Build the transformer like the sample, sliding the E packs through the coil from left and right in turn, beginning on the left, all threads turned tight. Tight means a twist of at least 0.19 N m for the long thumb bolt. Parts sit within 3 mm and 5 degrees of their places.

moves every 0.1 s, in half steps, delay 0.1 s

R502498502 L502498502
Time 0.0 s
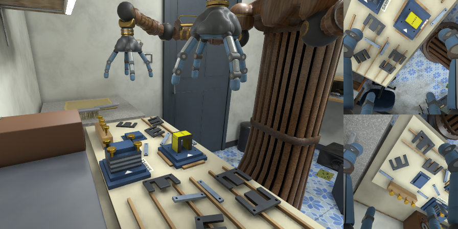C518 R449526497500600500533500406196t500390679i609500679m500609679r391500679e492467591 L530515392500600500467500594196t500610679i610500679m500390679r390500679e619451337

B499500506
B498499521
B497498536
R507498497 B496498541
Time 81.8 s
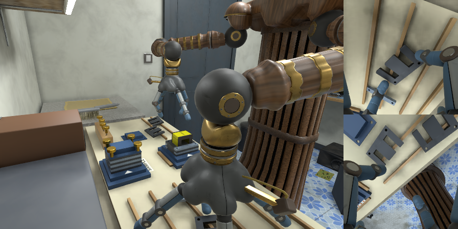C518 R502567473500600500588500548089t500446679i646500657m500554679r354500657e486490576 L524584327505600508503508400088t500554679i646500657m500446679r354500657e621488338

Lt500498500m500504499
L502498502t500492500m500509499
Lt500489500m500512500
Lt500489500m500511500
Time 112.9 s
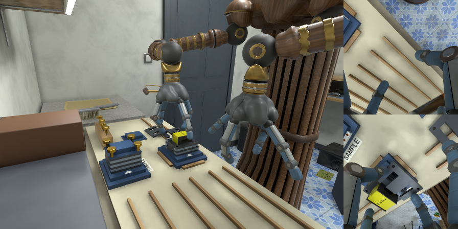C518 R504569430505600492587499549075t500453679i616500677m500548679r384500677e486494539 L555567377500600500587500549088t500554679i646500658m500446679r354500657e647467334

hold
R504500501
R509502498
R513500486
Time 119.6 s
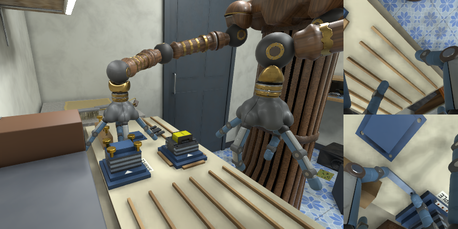C518 R455586424500600500542500409075t500453679i630500670m500548679r365500667e491500522 L560567368500600500587500549088t500554679i646500658m500446679r354500657e655468335

Ri501500499r508500505
Rr508500505
Rr508500505
R501498504
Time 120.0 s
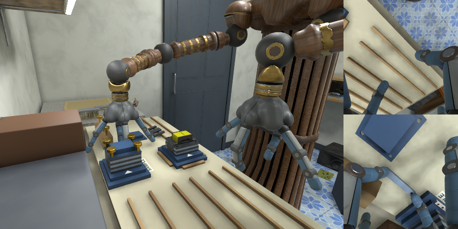C518 R455586424500600500542500409075t500453679i624500674m500548679r375500673e491500522 L560567368500600500587500549088t500554679i646500658m500446679r354500657e655468335

R501494504
R502492502
R502486502 L502498502
R502480502
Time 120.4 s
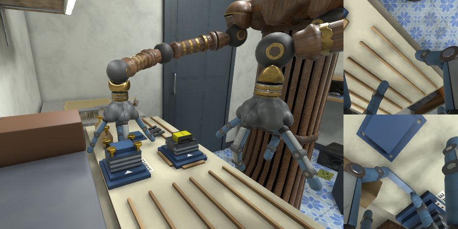C518 R455585424500600500542500409075t500453679i624500674m500548679r379500676e491499522 L560567368500600500587500549088t500554679i646500658m500446679r354500657e655468335

R502470502
R502456502
R502428502e493460495
R508404502500504500500e490446498
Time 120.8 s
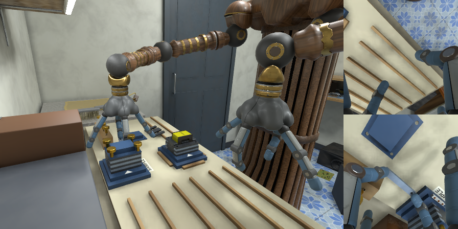C518 R455578424500600500542500409075t500453679i624500674m500548679r380500676e489494523 L560567368500600500587500549088t500554679i646500658m500446679r354500657e656468335

R529394495500518500500
R553406488500536498500
R577440482500552498500
R592474477500562500500e504496478
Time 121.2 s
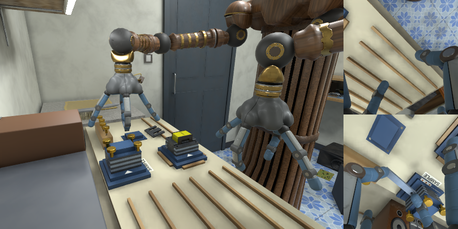C518 R463557422499600500523500403075t500453679i623500674m500548679r380500676e488486524 L560567368500600500587500549088t500554679i646500658m500446679r354500657e656468335

R598492476502566500500e507500473
R599496474500568500500
R601498475500568500500
R601498475500568498500
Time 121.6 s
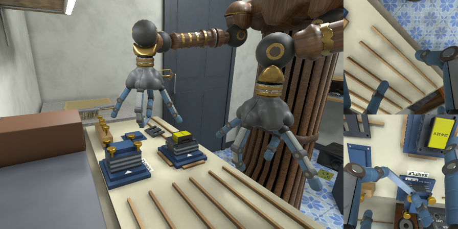C518 R487555415498600501467500406075t500453679i623500674m500548679r380500676e489487520 L560567368500600500587500549088t500554679i646500658m500446679r354500657e655468335

R600500476500568498500e516514460
R601500475500568500500e518512459
R603500475500568500500e521516455
R594508477500564500500e523522456
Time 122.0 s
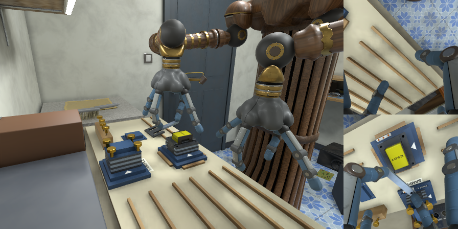C518 R506555410498600502428500431075t500453679i623500674m500548679r380500676e493490511 L560567368500600500587500549088t500554679i646500658m500446679r354500657e655467335

R560536487498540500500e517530473
R525560497498516500500e512538490
R506556503e509534496
R501538504500502498500e507522497 L499498504
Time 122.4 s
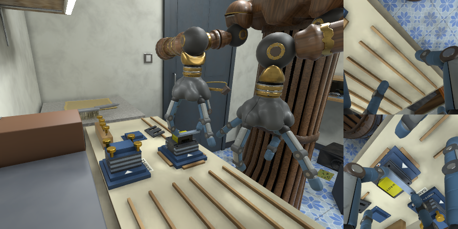C518 R517564407498600502413500451075t500453679i623500674m500548679r380500676e496497508 L560567368500600500587500549088t500554679i646500658m500446679r354500657e655468335

R500516502
R502504502
hold
hold
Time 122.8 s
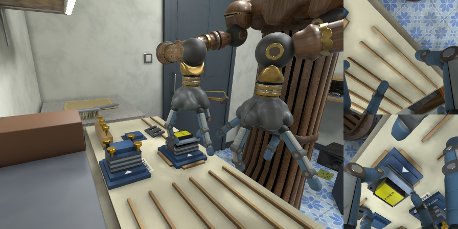C518 R517568407499600502412500452075t500453679i623500674m500548679r380500676e496498508 L560567368500600500587500549088t500554679i646500658m500446679r354500657e655468335

hold
hold
R499496504
hold
hold
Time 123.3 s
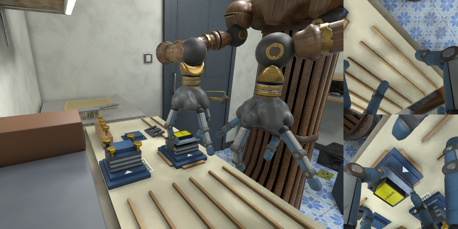C518 R517568407499600502412500452075t500453679i623500674m500548679r380500676e496498508 L560567368500600500587500549088t500554679i646500658m500446679r354500657e655468335

hold
R497504504498498500500
R495510505496498499500
R495510507
R497508506r499500499
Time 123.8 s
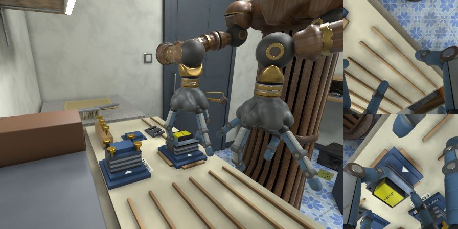C518 R516570408499600501413500451075t500453679i623500675m500548679r380500676e495500510 L560567368500600500587500549088t500554679i646500658m500446679r354500657e655468335

R501504504t500508497i509500494m500487495r493500496
Rt500500499i518500487m500498498r486500491
Rt500494500i516500489m500505500r477500484
Rt500493500i519500485m500507500r481500486
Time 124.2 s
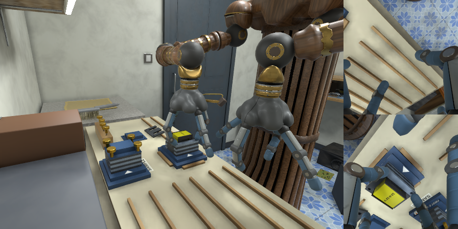C518 R516571408499600501413500451077t500452678i634500667m500548678r366500667e495500510 L560567368500600500587500549088t500554679i646500658m500446679r354500657e655468335

Ri512500490m500507501r488500490
Rt500498500i505500495m500503500
Ri502500498
Rr496500496
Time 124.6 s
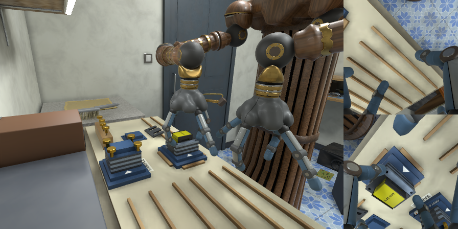C518 R516571408500600501413500451088t500446679i645500658m500554679r358500661e495500510 L560567368500600500587500549088t500554679i646500658m500446679r354500657e655468335

Rr497500497
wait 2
R499484504r497500497
R498466508498504500500
R490448522498516500500r497500497
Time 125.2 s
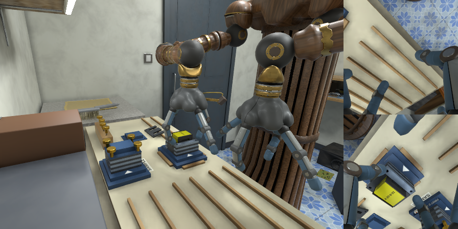C518 R516567408500600500412500452088t500446679i646500657m500554679r359500662e495499511 L560567368500600500587500549088t500554679i646500658m500446679r354500657e655468335

R477442544500530500500r497500497
R460458572500550500500r497500497e476492561
R447482594500566500500r494500494e473504586
R441502605500574498500e479522600
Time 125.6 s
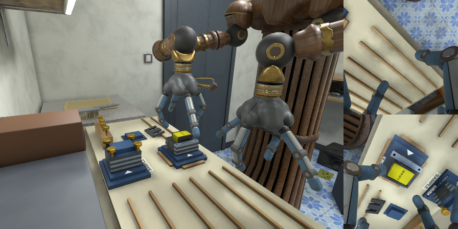C518 R506559425499600499400499494088t500446679i646500657m500554679r361500663e489497525 L560567368500600500587500549088t500554679i646500658m500446679r354500657e655468334

R441512607500576498500e487532601
R443520605500574498500e494532597
R446530602502572498500e502538596
R446538600502572498500e509542591
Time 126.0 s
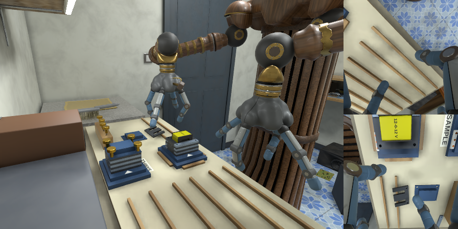C518 R494563445500600499410501543088t500446679i646500657m500554679r360500663e488505549 L560567368500600500587500549088t500554679i646500658m500446679r354500657e655468335

R447544598502570498500e516546589
R450548590500564500500e519544581
R456548579500556500500e522540567
R474542550502534500500e517530538
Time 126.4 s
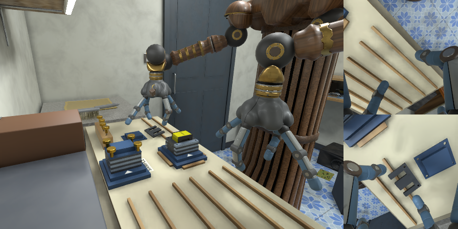C518 R483574464501600499441502581088t500446679i646500657m500554679r360500663e492515568 L560567368500600500587500549088t500554679i646500658m500446679r354500657e655468335

R492534523502514500500e510518510
R499520506
hold
hold
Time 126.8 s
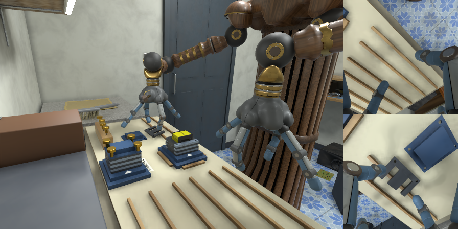C518 R482579467501600500447501585088t500446679i646500657m500554679r360500663e493518571 L560567368500600500587500549088t500554679i646500658m500446679r354500657e655468335

hold
R502510502e499514496
R502522502e501520494
R502526502e503516494
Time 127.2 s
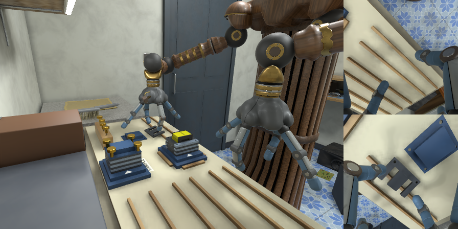C518 R482581467501600500447501585088t500446679i646500657m500554679r360500663e493520570 L560567368500600500587500549088t500554679i646500658m500446679r354500657e656469335

R500520502
R502514502
hold
hold
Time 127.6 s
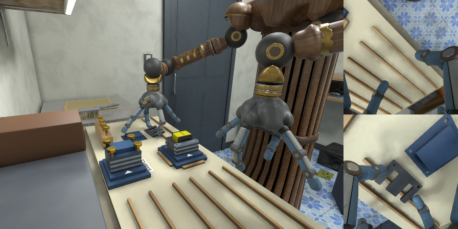C518 R482585467501600500446501584088t500446679i646500657m500554679r360500663e494522570 L560567368500600500587500549088t500554679i646500658m500446679r354500657e656468335

Rt500502500m500498500
Rt500508500m500492500
Rt500511500m500489500
Rt500512500m500489500
Rt500509497i497500503m500486495r496500496
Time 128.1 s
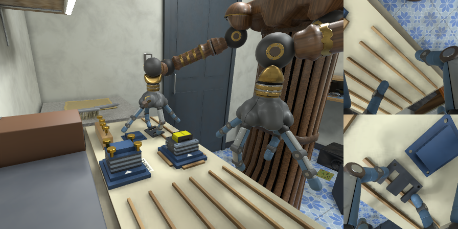C518 R482584467501600500447501584075t500454680i646500657m500548680r360500663e494522570 L560567368500600500587500549088t500554679i646500658m500446679r354500657e656468335

Rt500519491i493500506m500470487r499500499
Rt500528486i493500506m500457478r503500502
Rt500528487i492500506r505500504
Ri492500506m499458479r505500504
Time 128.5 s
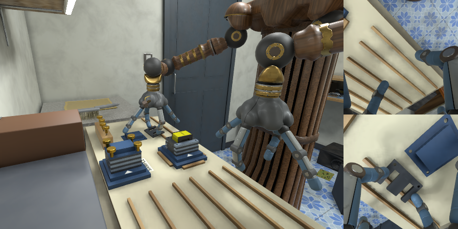C518 R482584467501600500447501584075t500454679i639500664m501548679r366500668e494522570 L560567368500600500587500549088t500554679i646500658m500446679r354500657e656468335

Ri492500506r503500502
Ri492500505r502500501
Ri492500505r502500501 L502496502
Ri492500505r503500502 L502488498
